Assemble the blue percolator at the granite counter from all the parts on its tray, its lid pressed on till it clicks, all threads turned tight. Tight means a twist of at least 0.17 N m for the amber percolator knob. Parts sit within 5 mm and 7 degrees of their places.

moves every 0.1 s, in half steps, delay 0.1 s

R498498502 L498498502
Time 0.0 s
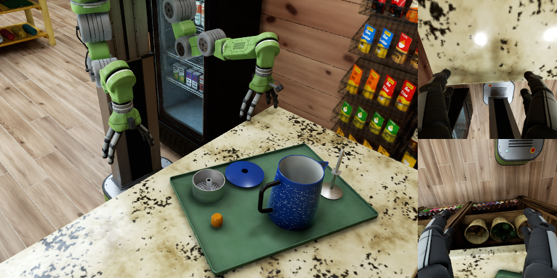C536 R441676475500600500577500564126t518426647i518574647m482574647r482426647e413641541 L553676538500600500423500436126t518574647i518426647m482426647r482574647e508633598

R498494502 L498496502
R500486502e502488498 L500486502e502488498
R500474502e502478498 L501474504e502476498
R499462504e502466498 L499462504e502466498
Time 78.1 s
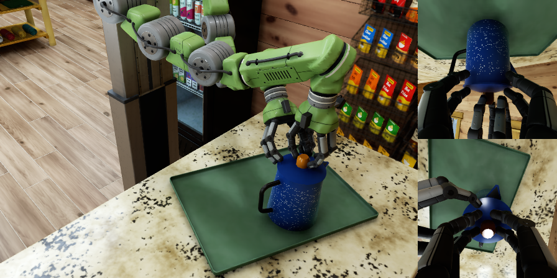C536 R565636417500600500559500419017t518483646i518515645m482523647r482479647e505595461 L557643427521566428596499527063t518540646i518461646m482460647r482540647e522638537

R500500498500528500500
Rm500494499r500504500
R498500502m500494499
Rm500493498r500505498
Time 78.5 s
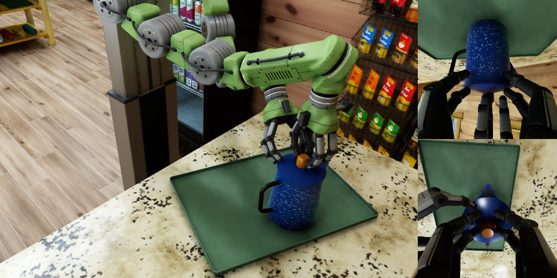C536 R565635416500600500544500410022t518481646i518519646m482522648r482478648e505594460 L557643427521566428596499527063t518540646i518461646m482460647r482540647e522638537

R498500502500504500500 Lm500506500
R498500500500518500500m500492498r500506498
R500500498500532500500
R499500496500538500500m500491497
R497500496500538500500r500506498
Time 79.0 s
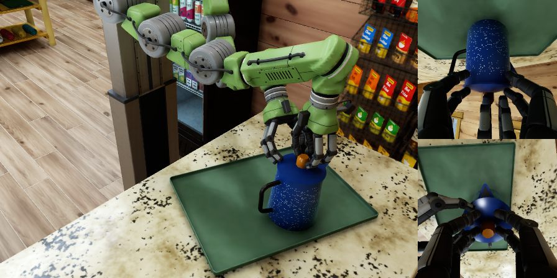C536 R565635416500600500533500406022t518481646i518519646m482522648r482479647e505593460 L557643427521566428596499527063t518540646i518461646m482460647r482540647e522638537

R498500498500524498500m500490497r500507498
Rm500490497
R498500502500502500500m500490497
Rr500508497
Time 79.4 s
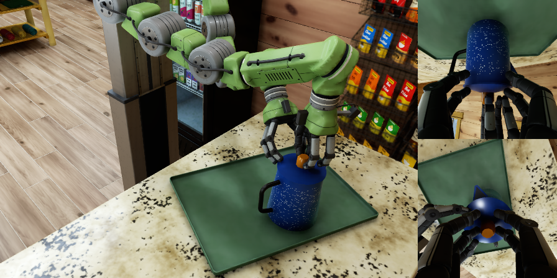C536 R565636415500600500517500401022t518481646i518519646m482522647r482479647e505593459 L557643427521566428596499527063t518540646i518461646m482460647r482540647e522638537

Rt500497500i500503500m500492496r500505497
Rt500491500i500509500m500499497r500499498
R498500502t500491500i500509500m500501497r500497498
R498500502m500501498r500496499 Lm500506499
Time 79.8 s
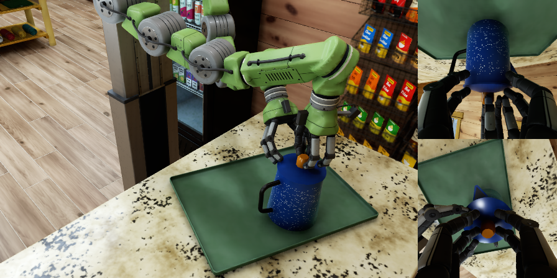C536 R565636415500600500517500401028t518478646i518522646m482522646r482478646e505593459 L557643427521566428596499527063t518540646i518461646m482460647r482540647e522638537

Rm500502499r500495500 Lr500495499
Rm500502500r500495501
Rm500504501
Rm500504502r500498501 Lm500505500r500494500
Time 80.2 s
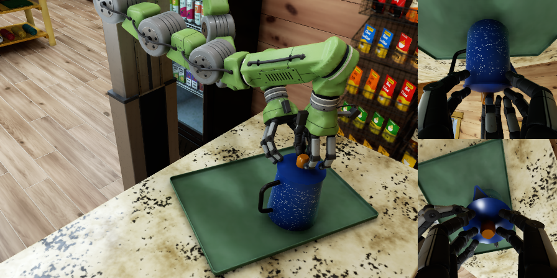C536 R565636415500600500516500401041t518471646i518528646m482525645r482473646e505593459 L557643427521566428596499527063t518540646i518461646m482461646r482541646e522638537

hold
Rm500502501
hold
R498498500 L498512502
R498492500500494500500 L499502504m500505500
R496482503500488500500 L497492508r500493501
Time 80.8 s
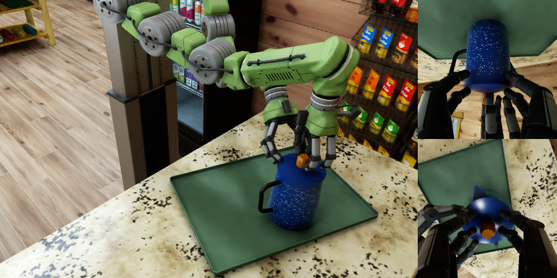C536 R565636415500600500517500401041t518471646i518529646m482528646r482471646e505593459 L557643427521566428596499527063t518540646i518461646m482461646r482540646e522638537

R496468503500480500500 L492480525m500503500
R494456503498472500500 L487470548m500499500r500497500
R488452498498468500500e502482498 L480464572m500496500r500503500e491506538
R479454491500468500500 L476460584r500505500
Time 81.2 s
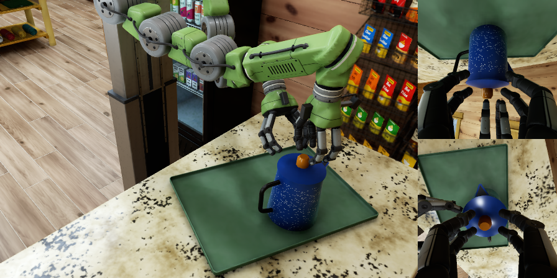C536 R565629414500600500533500406041t518471646i518529646m482528646r482471646e506590459 L555639433520567428596500527063t518540646i518461646m482464646r482534647e521639539

R462458475500468500500 L477464580r500505500
R450464461500470500500 L483472565
R452472458500474500500 L488480542
R461478465500480502500 L492486525
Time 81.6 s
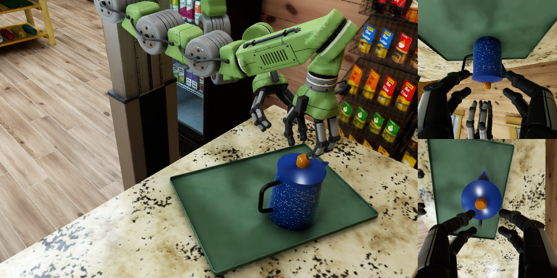C536 R558620407500600500554500416041t518471646i518529646m482528646r482471646e503586455 L551632449520566428596500527063t518540646i518461646m482461646r482539647e519641548

R471484478500486502500 L494492517
R480488489500490500500 L498496512
R488492498 L499496508
R492494503500498500500
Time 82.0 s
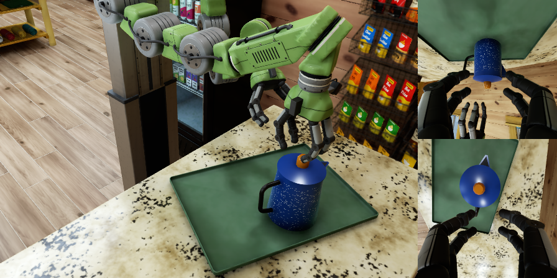C536 R553618401500600500562500422041t518471646i518529646m482528646r482471646e500583451 L550631452520567429596500527063t518540646i518461646m482461646r482539647e518641550

hold
hold
hold
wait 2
R495496507 L501500504
